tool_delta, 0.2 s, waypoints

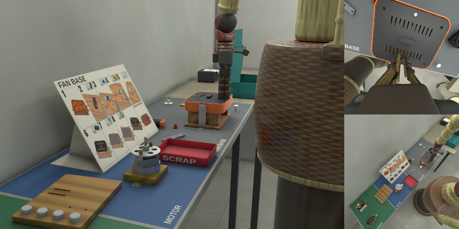R 206 296 1357, 1 100 0, 5 0 100, 7. Base. Camera 414, 0 27 96, 100 0 0

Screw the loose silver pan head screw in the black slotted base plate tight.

R499505501500501574493 B500499500
